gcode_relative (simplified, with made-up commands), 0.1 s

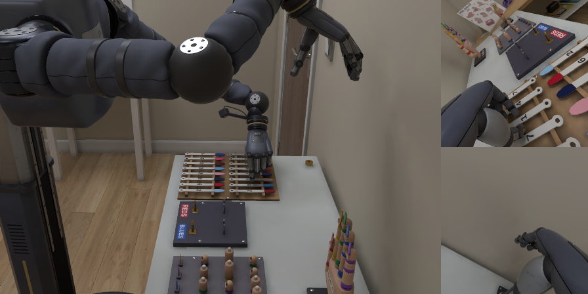R 608 -50 425, 0 0 -100, 100 0 0, 96, tips 15 -12 123, 21 106 124, 4 106 125, -13 107 122, -28 104 102. L 476 199 24, 0 -9 -100, -5 99 -9, 7, tips 15 -31 124, 15 -62 126, 6 -44 75, -10 -40 66, -21 -39 60. Camera 449 -951 699, -5 89 -45, 100 6 0

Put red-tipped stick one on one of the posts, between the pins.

T2 G91 G1 X0.0 Y0.0 Z0.0 A0.0 B0.0 C0.0 S7.0
